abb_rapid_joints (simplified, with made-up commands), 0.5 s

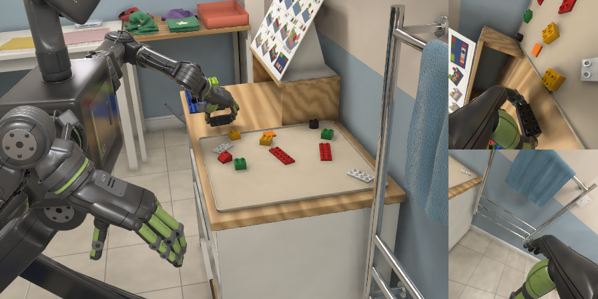R joints 117 115 -69 129 -79 97 -164, 240 -440 243, 0 0 -100, 100 0 0, 96, tips 15 -12 123, 21 106 124, 4 106 125, -13 107 122, -28 104 102. L joints 102 95 -117 135 34 -81 54, 341 460 34, -13 43 -89, -97 -25 2, 58, tips 15 -8 125, 24 -82 125, 6 -82 125, -10 -42 57, -22 -42 51. Torso joints 305. Base. Camera 391 -976 679, -3 88 -47, 100 0 -6
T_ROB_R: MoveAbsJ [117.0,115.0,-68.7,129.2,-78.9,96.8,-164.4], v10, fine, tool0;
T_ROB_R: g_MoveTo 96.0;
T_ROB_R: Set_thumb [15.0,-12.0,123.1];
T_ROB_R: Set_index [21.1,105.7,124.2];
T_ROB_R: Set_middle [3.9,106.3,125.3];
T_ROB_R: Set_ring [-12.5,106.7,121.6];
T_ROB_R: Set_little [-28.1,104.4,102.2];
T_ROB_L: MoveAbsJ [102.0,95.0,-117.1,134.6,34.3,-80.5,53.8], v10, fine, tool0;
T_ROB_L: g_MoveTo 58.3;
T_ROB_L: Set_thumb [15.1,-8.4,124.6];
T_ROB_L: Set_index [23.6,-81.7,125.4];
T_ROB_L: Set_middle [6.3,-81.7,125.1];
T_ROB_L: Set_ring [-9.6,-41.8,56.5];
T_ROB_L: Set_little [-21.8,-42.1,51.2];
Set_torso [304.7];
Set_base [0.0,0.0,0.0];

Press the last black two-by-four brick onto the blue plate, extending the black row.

T_ROB_R: MoveAbsJ [116.9,115.0,-68.8,129.2,-79.0,96.7,-164.4], v10, fine, tool0;
T_ROB_L: MoveAbsJ [107.9,113.2,-114.0,123.1,67.1,-52.9,33.1], v150, fine, tool0;
T_ROB_L: g_MoveTo 43.6;
T_ROB_L: Set_thumb [16.2,-29.2,122.6];
T_ROB_L: Set_index [22.8,-70.2,124.4];
T_ROB_L: Set_middle [6.1,-71.2,123.2];
T_ROB_L: Set_ring [-10.6,-42.7,55.6];
T_ROB_L: Set_little [-21.2,-41.3,51.9];
